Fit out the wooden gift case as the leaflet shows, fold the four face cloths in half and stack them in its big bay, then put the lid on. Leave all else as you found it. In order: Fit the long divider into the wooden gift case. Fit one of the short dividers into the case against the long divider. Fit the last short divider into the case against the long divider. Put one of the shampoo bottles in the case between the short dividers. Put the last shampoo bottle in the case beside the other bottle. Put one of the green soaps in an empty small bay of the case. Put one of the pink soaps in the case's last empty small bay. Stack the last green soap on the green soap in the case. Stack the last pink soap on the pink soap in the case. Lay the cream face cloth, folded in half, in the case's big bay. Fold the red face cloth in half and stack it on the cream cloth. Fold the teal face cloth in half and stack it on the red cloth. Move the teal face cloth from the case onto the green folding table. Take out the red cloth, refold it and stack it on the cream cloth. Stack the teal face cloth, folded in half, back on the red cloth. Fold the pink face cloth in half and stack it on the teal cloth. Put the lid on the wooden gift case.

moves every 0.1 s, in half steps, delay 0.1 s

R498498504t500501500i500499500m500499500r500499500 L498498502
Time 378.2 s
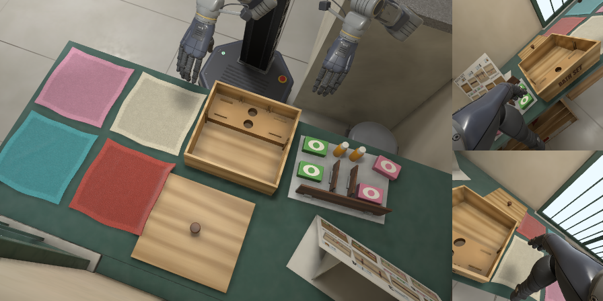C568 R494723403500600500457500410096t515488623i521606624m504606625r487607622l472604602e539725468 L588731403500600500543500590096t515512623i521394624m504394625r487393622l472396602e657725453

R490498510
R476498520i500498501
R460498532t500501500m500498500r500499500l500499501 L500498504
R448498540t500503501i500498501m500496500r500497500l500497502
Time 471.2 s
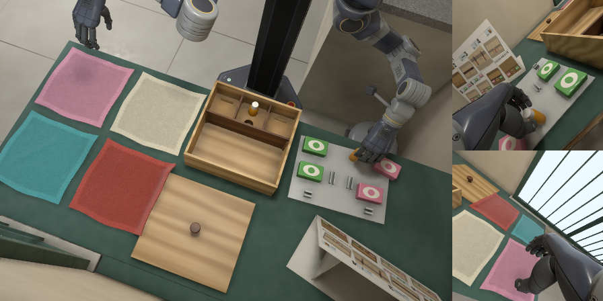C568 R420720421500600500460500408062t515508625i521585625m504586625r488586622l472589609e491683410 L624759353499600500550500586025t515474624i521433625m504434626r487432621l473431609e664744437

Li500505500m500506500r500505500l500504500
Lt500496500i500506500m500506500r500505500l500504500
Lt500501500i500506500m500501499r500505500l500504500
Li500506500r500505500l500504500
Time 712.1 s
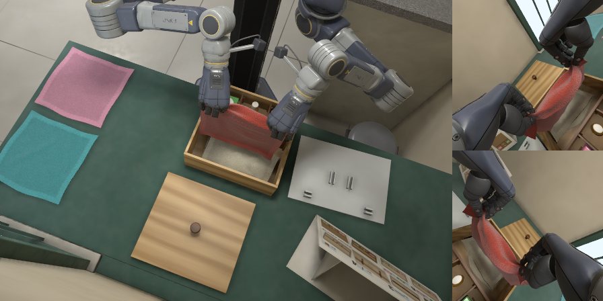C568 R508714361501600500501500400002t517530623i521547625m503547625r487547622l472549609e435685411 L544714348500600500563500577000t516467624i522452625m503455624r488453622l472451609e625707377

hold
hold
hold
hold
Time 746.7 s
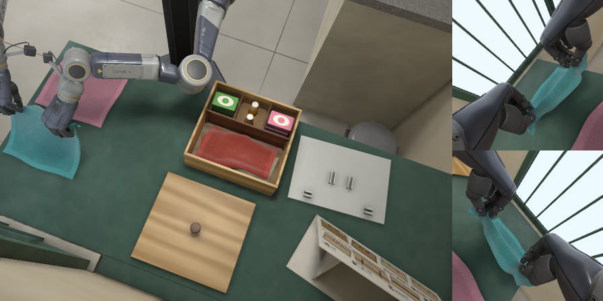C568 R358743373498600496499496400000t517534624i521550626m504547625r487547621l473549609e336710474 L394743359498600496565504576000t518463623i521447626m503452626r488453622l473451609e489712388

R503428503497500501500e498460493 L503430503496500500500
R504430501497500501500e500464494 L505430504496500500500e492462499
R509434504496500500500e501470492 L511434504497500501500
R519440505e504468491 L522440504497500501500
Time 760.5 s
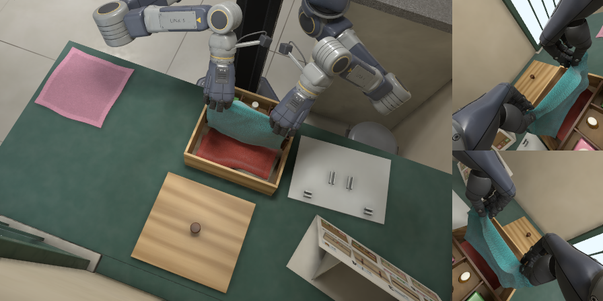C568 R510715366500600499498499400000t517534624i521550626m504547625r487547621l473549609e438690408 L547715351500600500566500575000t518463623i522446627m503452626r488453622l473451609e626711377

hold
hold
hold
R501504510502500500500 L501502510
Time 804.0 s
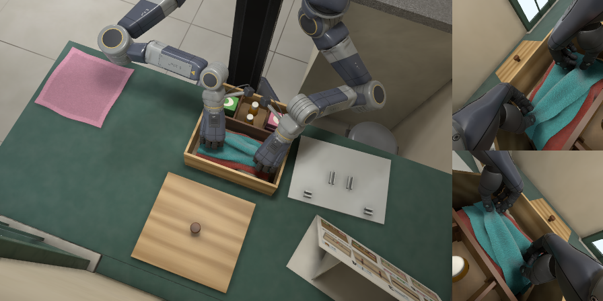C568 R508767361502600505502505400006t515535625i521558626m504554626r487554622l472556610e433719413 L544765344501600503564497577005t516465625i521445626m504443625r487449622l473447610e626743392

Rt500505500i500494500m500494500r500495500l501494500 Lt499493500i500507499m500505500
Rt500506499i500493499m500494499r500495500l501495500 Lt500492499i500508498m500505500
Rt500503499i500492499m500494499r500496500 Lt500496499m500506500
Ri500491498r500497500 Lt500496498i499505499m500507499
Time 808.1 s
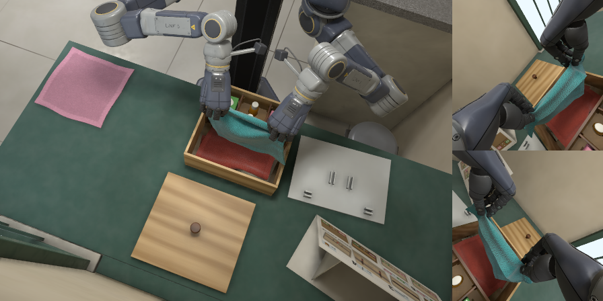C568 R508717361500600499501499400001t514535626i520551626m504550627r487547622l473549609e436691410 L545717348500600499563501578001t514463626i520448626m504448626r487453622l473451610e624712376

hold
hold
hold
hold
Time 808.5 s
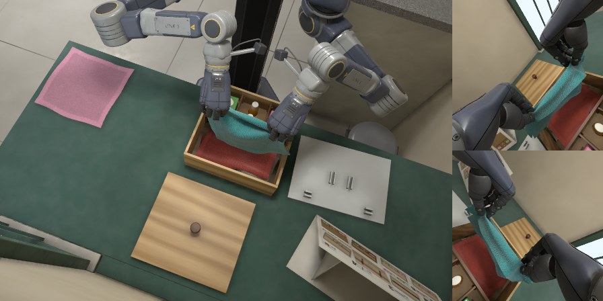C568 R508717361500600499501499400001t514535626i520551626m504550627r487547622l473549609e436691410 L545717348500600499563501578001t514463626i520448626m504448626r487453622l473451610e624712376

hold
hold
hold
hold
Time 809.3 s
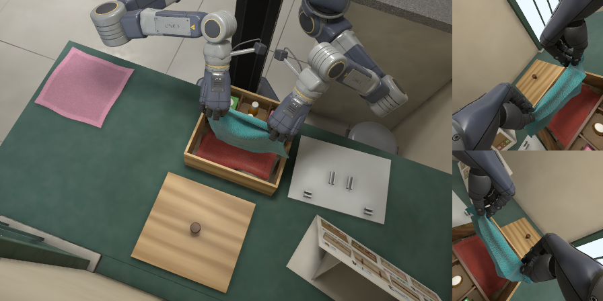C568 R508717361499600499501499400001t514535626i520551626m504550627r487547622l473549609e436691410 L545717348500600499563501578001t514463626i520448626m504448626r487453622l473451610e624712376

hold
hold
hold
hold
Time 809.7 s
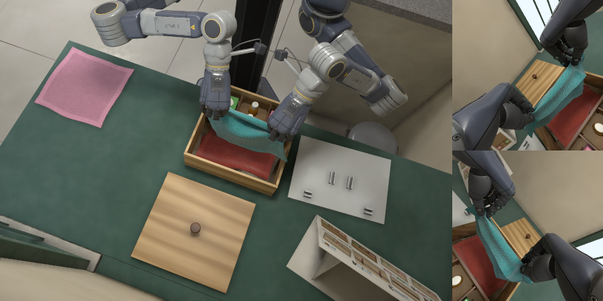C568 R508717361499600499501499400001t514535626i520551626m504550627r487547622l473549609e436691410 L545717348500600499563501578001t514463626i520448626m504448626r487453622l473451610e624712376

hold
hold
hold
hold
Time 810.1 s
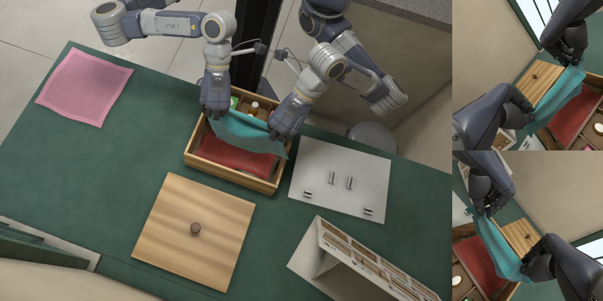C568 R508717361499600499501499400001t514535626i520551626m504550627r487547622l473549609e436691410 L545717348500600499563501578001t514463626i520448626m504448626r487453622l473451610e624712376

hold
hold
hold
hold
hold
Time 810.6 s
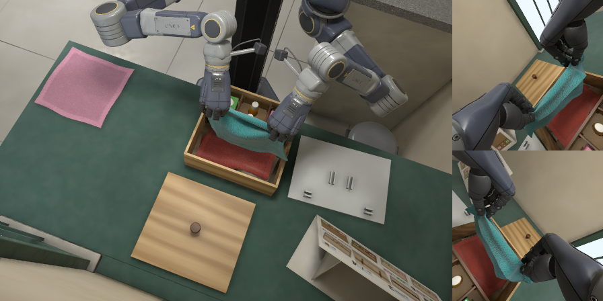C568 R508717361499600499501499400001t514535626i520551626m504550627r487547622l473549609e436691410 L545717348500600499563501578001t514463626i520448626m504448626r487453622l473451610e624712376

hold
hold
R496490502498500500500 L498488502498500502500
R494478501496500500500 L496478502496500502500
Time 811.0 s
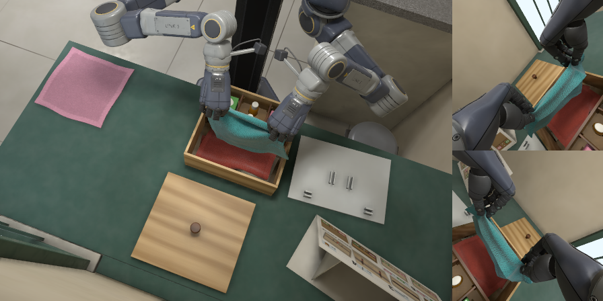C568 R508717361499600499501499400001t514535626i520551626m504550627r487547622l473549609e436691410 L545717348500600499563501578001t514463626i520448626m504448626r487453622l473451610e624712376

R492468501494500501500 L492468501496500502500
R490462501494500501500 L490462499494500501500
R490454499494500501500 L488454499494500503500
R488450499494500503500 L488452499492500503500e489466491
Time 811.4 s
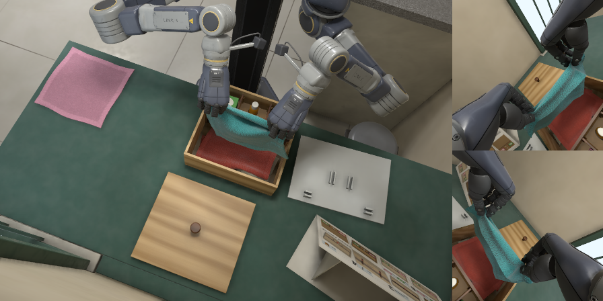C568 R506710360499600495501495400001t514535626i520551626m504550627r487547622l473549609e436687411 L543710347498600495563505577000t514463626i520448626m504448626r487453622l473451610e622707374

R482452500492500503500e493476513 L482454500492500503500e487464491
R474460501494500501500e484480518 L474460501494502501500
R460474502496500502500 L460474500
R448490500 L448490500
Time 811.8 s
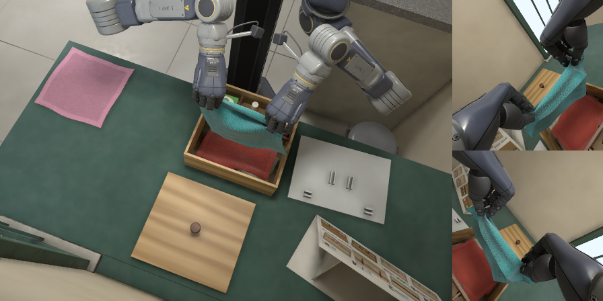C568 R502701359497599490501490400001t514535626i520551626m504550627r487547622l473549609e433683414 L539700346497599490564510577000t514463626i520448626m504448626r487453622l473451610e617700371

R441498502 L442498500
R441500502 L442500500
R441500502500502500500 L441498502498500502500
R443500504 L443498502498502502500
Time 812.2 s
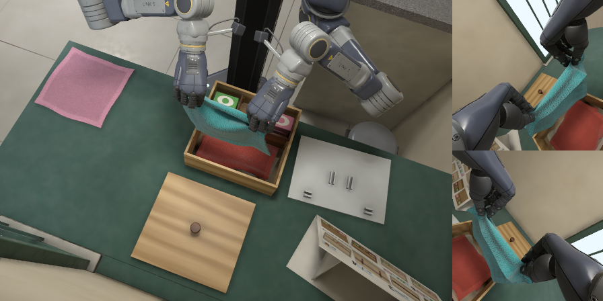C568 R489700359497599490501490401001t514535626i520551626m504550627r487547622l473549609e426688420 L526700346497599490564510576000t514463626i520448626m504447626r487453622l473451610e607696366

R443498504e468514533 L443498502e457482487
R443498502e470514533 L441498502e457480489
R441498502e474516531 L444498500
R441500502500502500500e477518530 L444500500500502500500
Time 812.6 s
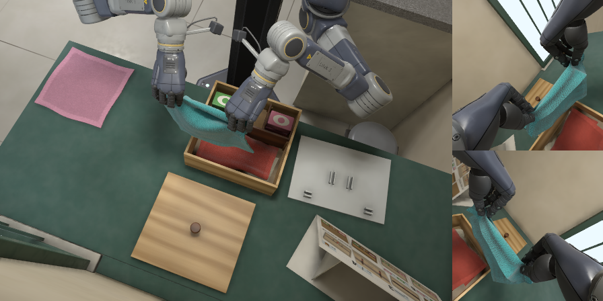C568 R477700359497599490500490401001t514535626i520551626m504550627r487547622l473549609e419691427 L513700345496599490564510576000t514463626i520448626m504448626r487453622l473451610e598692364

R441500502e479514530 L444498500
R443500502 L444498500
R443498502 L443498502
R443498502500502500500 L443498502
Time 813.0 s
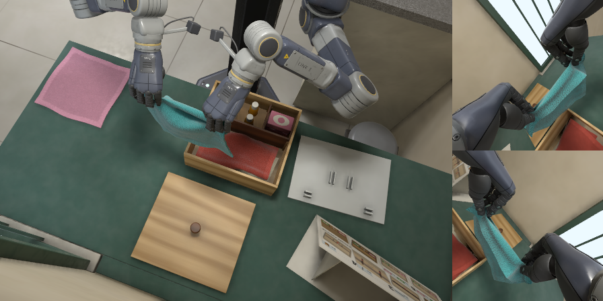C568 R464700359497599490499490401001t514535626i520551626m504550627r487547622l473549609e414695434 L501700345497599490565510575000t514463626i520447626m504448626r487453622l473451610e586689362

R443498502 L444498500500502502500
R443498502 L444498500
R445500502 L444500500
R446500500500502502500e489508525 L444498500498502500500e453490505
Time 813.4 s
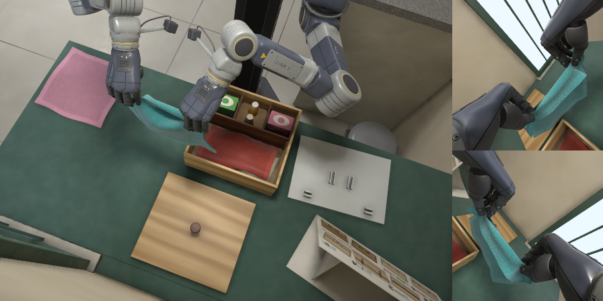C568 R451700359497599490498490401001t514535626i520551626m504550627r487547622l473549609e412698439 L488700345496599491566510575000t514463626i520447626m504448626r487453622l473451610e575688363

R444498500 L446498500e455488507
R443498502 L446498500e453492509
R445500502 L446498500e451496511
R445498502500502500500 L444498500e446496514
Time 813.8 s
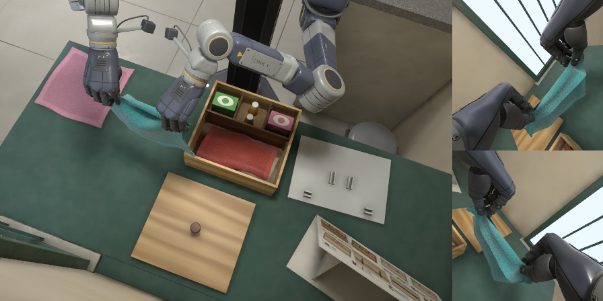C568 R438701359496599490498490401001t514535626i520551626m504550627r487547622l473549609e410700444 L475700344496599490566510574000t514463626i520447626m504448626r487453622l473451610e564685365

R446498500 L446498500e448496516
R446498500 L446498500500502502500e450496517
R450502499 L450502499
R454510495 L456510493
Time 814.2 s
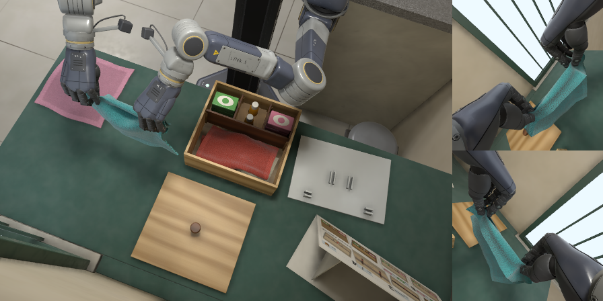C568 R426701358497599490497490401001t514535626i520551626m504550627r487547622l473549609e408701447 L462700344496599490567510574000t514463626i520447626m504448626r487453622l473451610e553684368

R465524486500502500500 L466524484500500500500
R476536477502502500500 L476536477502500498500
R485542472504500498500 L483544472504500500500
R487544472 L487544472502500500500
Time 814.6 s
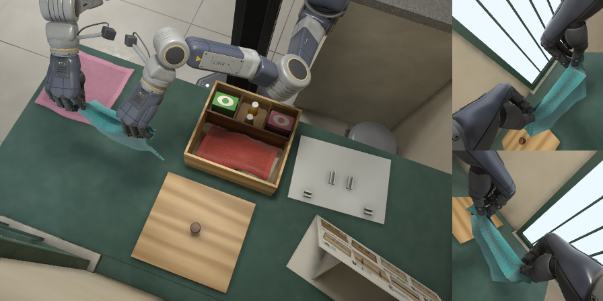C568 R418707355497600492496491400001t514535626i520551626m504550627r487547622l473549609e409705445 L455706340497600492567508574000t514463626i520448626m504448626r487453622l473451610e547688370

R485544472502500500500 L487544472502500500500
R485546474502500500500 L484544476502500500500
R488548481502500498500e505518489 L488548481502500498500
R493550487502500498500e502518496 L492550485502500498500
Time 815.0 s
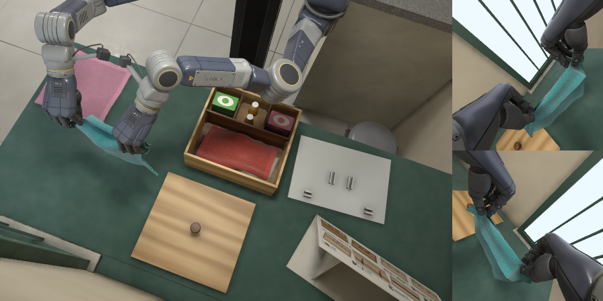C568 R415718348498600494496494400001t514535626i520551626m504550627r487547622l473549609e410710443 L451717334498600494567506574000t514463626i520448626m504448626r487453622l473451610e543693371

R498550496502500500500 L498552496502500500500e498526498
R503552506502500500500 L506552505502500500500e511528493
R508550515 L510552515502500500500e513528489
R512548521502500500500 L512548523502500500500e515530490
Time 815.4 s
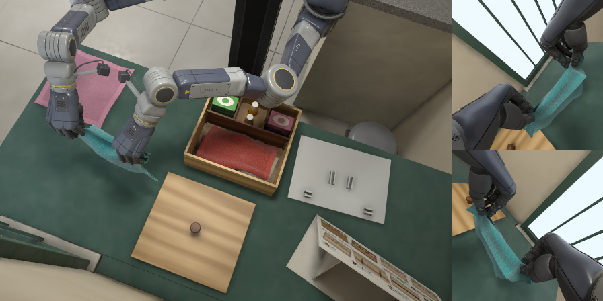C568 R414729348499600496496496400001t514535626i520551626m504550627r487547622l473549609e410716446 L450728333499600496567504574000t514463626i520448626m504448626r487453622l473451610e545699370

R515546530502500498500 L515546530502500500500e519526488
R516544536 L516544534
R518540538502500500500 L518542536502500498500
R518540538 L518540538
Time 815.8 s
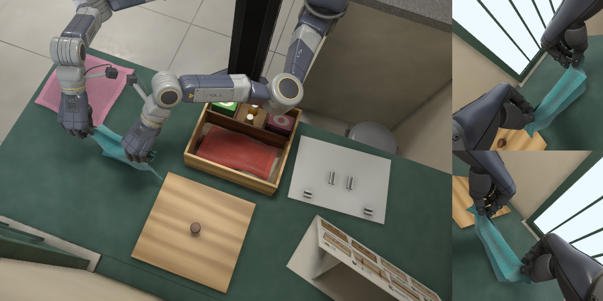C568 R417740354499600497496497400001t514535626i520551626m504550627r487547622l473549609e410724453 L453739340499600497567503574000t514463626i520448626m504448626r487453622l473451610e550704367

R518536540 L518538540
R520534542 L520536542
R519532544 L521534545
R519532544 L521532545
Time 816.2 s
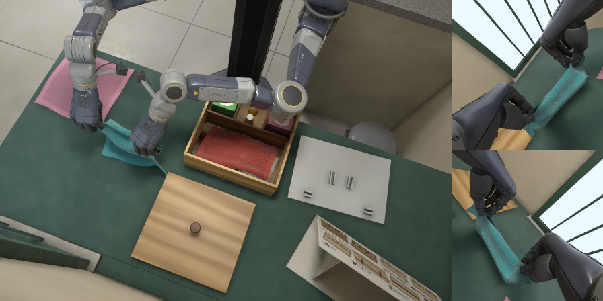C568 R420748363499600497496497400001t514535626i520551626m504550627r487547622l473549609e411732461 L456747348499600498567502574000t514463626i520448626m504448626r487453622l473451610e554710366

R520532542e510526539 L520532542e515516496
R520532542e510524539 L520532542e512514497
R520528542 L520528542e510516499
R520526542 L520526542e510516499
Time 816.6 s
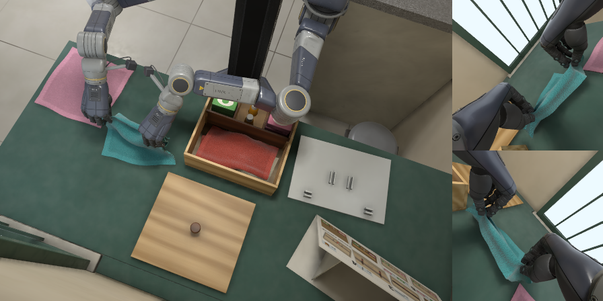C568 R424755372499600497496497400001t514535626i520551626m504550627r487547622l473549609e414738470 L460754358499600498567502574000t514463626i520448626m504448626r487453622l473451610e557714365

R519520544 L519520544e510514499
R519516544 L519518544e504510500
R518516540 L518518538
R515520532 L515520530
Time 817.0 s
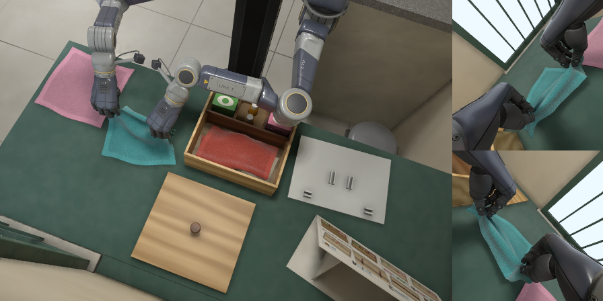C568 R428760382499600497496497400001t514535626i520551626m504550627r487547622l473549609e418744479 L464759367499600498567502574000t514463626i520448626m504448626r487453622l473451610e558716365

R509524513 L508524515
R500528498 L502528498
R495530487 L498530486
R494526483 L494526483
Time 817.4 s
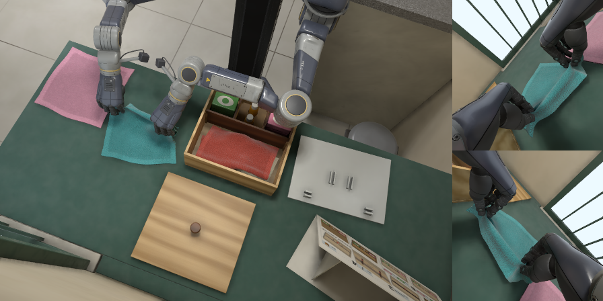C568 R429766384499600498496498400001t514535626i520552626m504550627r487547622l473549609e421747481 L465765369499600498567502574000t514463626i520448626m504448626r487453622l473451610e559720366

R496524483 L494524483
R498524486500500500500 L495524487
R497522490 L499522490
R499520494 L499520492
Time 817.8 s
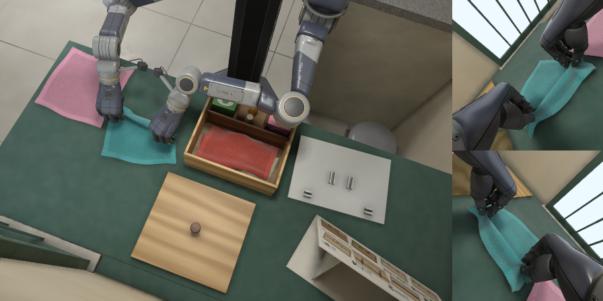C568 R427771380500600498496498400001t514535626i520551626m504550627r487547622l473549609e422749479 L463771365499600498567502574000t514463626i520448626m504448626r487453622l473451610e559722367

R500518496 L501518494
R502514498 L502516500e500502500
R502508500
L504508502
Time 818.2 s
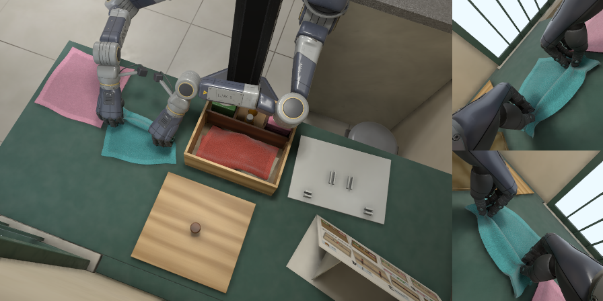C568 R427775379499600498496498400001t514535626i520552626m504550627r487547622l473549609e423751479 L463774364499600497567503574000t514463626i520448626m504448626r487453622l473451610e559723367

L502508502
hold
L502504502502500500500
R502496502504500498500e490488495 L504498502504500498500
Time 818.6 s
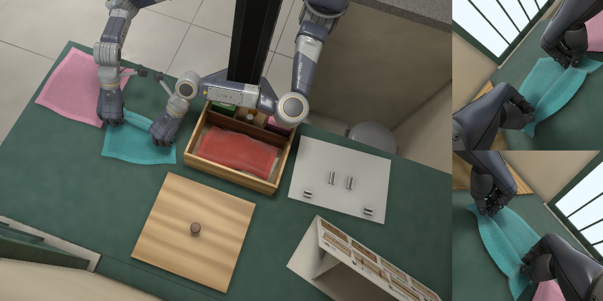C568 R427775379499600498496498400001t514535626i520552626m504550627r487547622l473549609e423751479 L463774364499600498567502574000t514463626i520448626m504448626r487453622l473451610e559723367

R504488504506500497500e485482490 L506492505508500497500
R509486509508500497500e487484493 L509490511508500497500
R512488515506502497500 L512490515508500497500
R516492524504500498500 L516494524506500499500
